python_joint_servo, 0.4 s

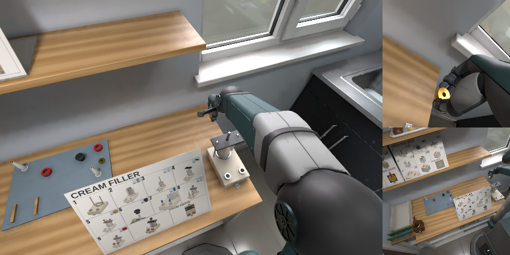R joints -77 37 84 22 0, 193 659 220, 0 0 -100, 22 97 0, 20, tips 16 29 124, 21 64 125, 4 64 125. Torso joints 706. Base. Head 72 54. Camera -37 243 787, 18 55 -81, 95 -31 0
arm.servo_j([-1.348, 0.644, 1.465, 0.382, 0.002])
arm.gripper.move(0.020)
arm.move_thumb(0.016, 0.029, 0.124)
arm.move_index(0.021, 0.064, 0.125)
arm.move_middle(0.004, 0.064, 0.125)
torso.move(0.706)
base.move(0.000, 0.000, 0.000)
head.move(1.250, 0.948)

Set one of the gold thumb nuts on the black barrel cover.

arm.servo_j([-1.211, 0.467, 1.718, 0.308, 0.003])
arm.gripper.move(0.005)
arm.move_thumb(0.017, 0.044, 0.120)
arm.move_index(0.020, 0.054, 0.122)
arm.move_middle(0.004, 0.057, 0.123)
head.move(1.248, 0.948)
